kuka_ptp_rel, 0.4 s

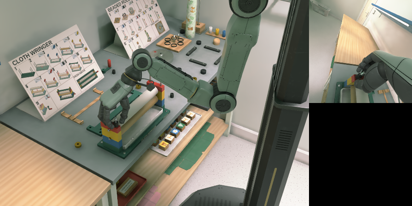R joints -8 -1 124 19 -91 -25, 496 145 166, -1 2 -100, 77 63 0, 25, tips 19 35 149, 31 79 150, 8 78 150, -13 51 71. Torso joints 731. Base. Camera 111 1189 1119, 17 -77 -62, -98 -22 0

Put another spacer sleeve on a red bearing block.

PTP_REL {A1 -0.47, A2 1.18, A3 2.32, A4 -1.20, A5 -2.96, A6 3.49}
GRIP(29.7)
SET_ring({ring_x 0.0, ring_y -1.5, ring_z 5.1})
